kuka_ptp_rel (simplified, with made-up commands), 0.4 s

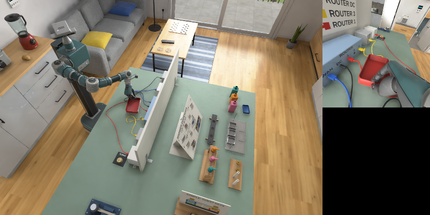R joints 84 1 -103 75 -129 100 -20, 620 62 932, 40 10 -91, 25 -97 0, 0, tips 15 38 124, 24 50 125, 9 51 125, -10 43 55, -22 42 51. Torso joints 720. Base. Camera 1423 -774 2289, -31 51 -80, 86 52 -1

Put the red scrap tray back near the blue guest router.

PTP_REL {A1 -0.52, A2 -0.57, A3 -0.01, A4 -1.19, A5 0.09, A6 0.05, A7 0.49}
